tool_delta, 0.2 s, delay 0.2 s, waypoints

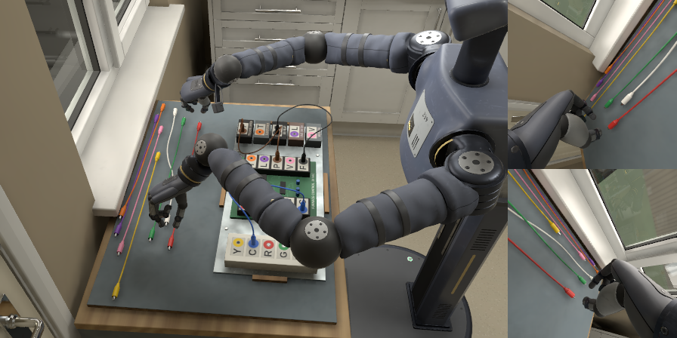R -164 891 1125, 2 93 38, -100 0 7, 9, tips 15 30 125, 15 63 125, 6 44 74, -10 40 67, -22 39 59. L -196 891 700, -2 93 -37, 100 0 -7, 9, tips 15 -30 125, 15 -63 126, 6 -44 74, -10 -41 66, -21 -39 60. Base. Camera 977, 0 71 70, 100 -1 0

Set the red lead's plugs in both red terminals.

R502500504500492500499t500500500i500501500m500500500r500500500l501500500 L501500504500492500501t500500500i500500500m500500500r500500500l500500500 B500500500
